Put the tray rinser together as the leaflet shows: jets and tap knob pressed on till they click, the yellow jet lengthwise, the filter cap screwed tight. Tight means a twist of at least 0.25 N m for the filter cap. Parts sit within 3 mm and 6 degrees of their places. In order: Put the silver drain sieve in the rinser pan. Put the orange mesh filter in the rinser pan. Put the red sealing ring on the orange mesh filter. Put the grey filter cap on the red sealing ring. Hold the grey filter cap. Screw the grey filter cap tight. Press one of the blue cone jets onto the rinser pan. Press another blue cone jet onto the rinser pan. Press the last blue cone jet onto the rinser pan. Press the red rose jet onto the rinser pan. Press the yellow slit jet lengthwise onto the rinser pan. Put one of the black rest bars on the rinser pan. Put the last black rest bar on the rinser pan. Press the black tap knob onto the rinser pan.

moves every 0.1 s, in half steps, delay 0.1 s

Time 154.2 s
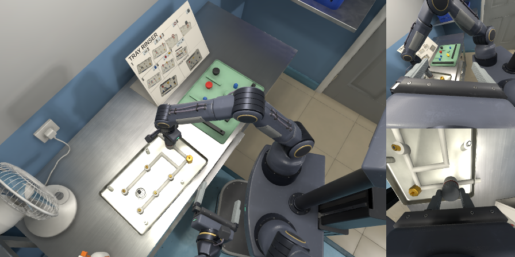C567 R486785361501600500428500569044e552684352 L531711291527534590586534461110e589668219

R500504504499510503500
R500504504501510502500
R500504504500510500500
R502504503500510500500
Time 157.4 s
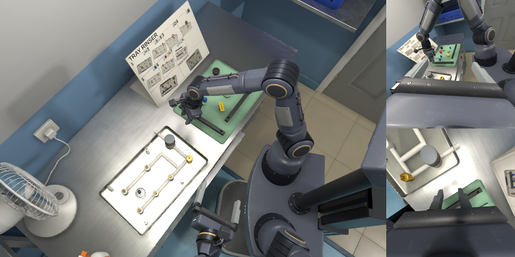C567 R504777385477597491460499592036e577671369 L531711291527533590586534461110e589668219

R571498585493518519500
R570500583494516520500
R572500582494518520500
R576498582494518520500
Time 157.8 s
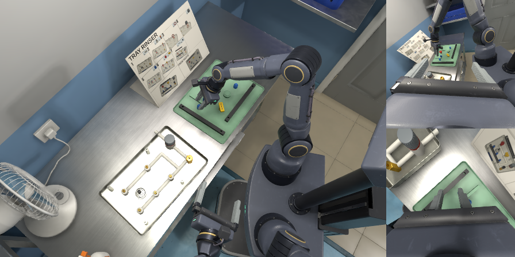C567 R519776402462592490472499596036e592670379 L531711291527533590586534461110e589668219

R577498579497516521500
R580500577497518521500
R584500575497518521500
R589498572500518522500
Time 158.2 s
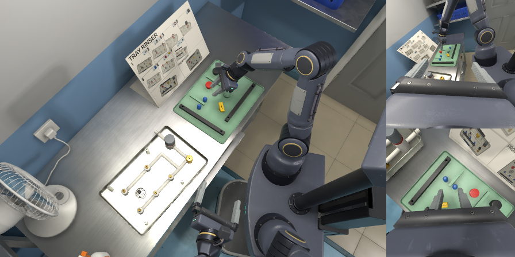C567 R535776419446584493486499599036e602670383 L531711291527533590586534461110e589668219

R588500563500516522500
R589506554500516522500
R592516550500516519500
R578534540501514516500
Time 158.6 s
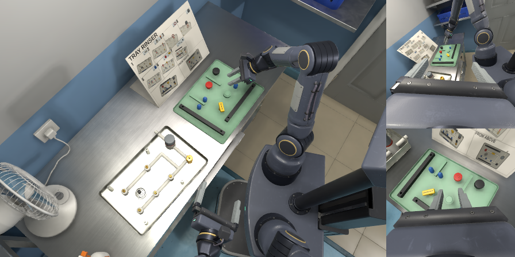C567 R554775433433574501500499600036e604671386 L531711291527533590586534461110e589668219

R563552531501510513500
R540560522501506509500
R519556511
R508536505500502500500
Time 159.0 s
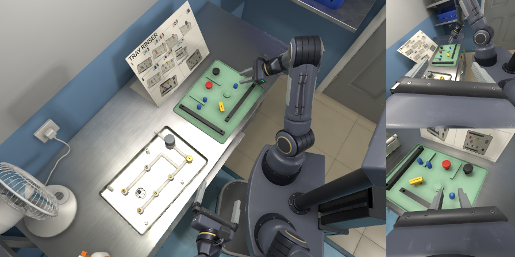C567 R568785440426567507508499600036e599680399 L531711291527534590586534461110e589668219

hold
hold
R503500501
R501504502
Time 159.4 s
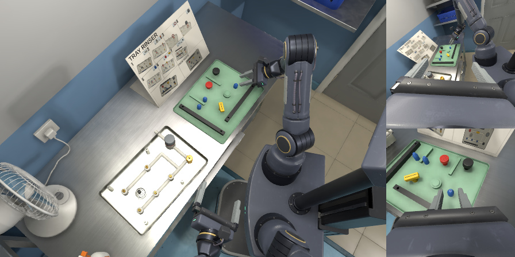C567 R568789440426567507509499600036e598682402 L531711291527533590586534461110e589668219

R489514502498500501500
R479526504
R478536502498502501500
R485540503
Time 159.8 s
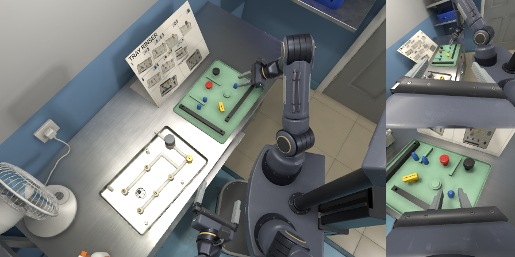C567 R566792441426566507509499600036e596684404 L531711291527534590586534461110e589668219

R492538503
R499532503499500498464
R501520502
R501508502
